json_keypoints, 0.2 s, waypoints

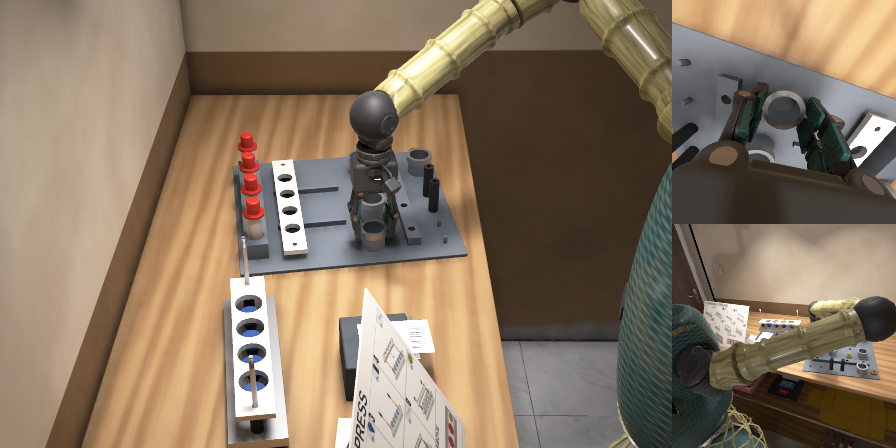R 670 -215 58, 0 1 -100, 87 49 0, 50. Base. Camera 200 1129 1088, 31 -75 -59, -93 -37 -2
{"arm": {"points": [670.6, -216.3, 178.2, 639.8, -232.4, 58.2, 700.4, -198.4, 58.2]}, "base": [0.0, 0.0, 0.000]}

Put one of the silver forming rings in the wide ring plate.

{"arm": {"points": [671.1, -216.0, 177.9, 644.5, -229.5, 57.9, 696.6, -200.4, 57.9]}, "base": [0.1, 0.0, 0.000]}
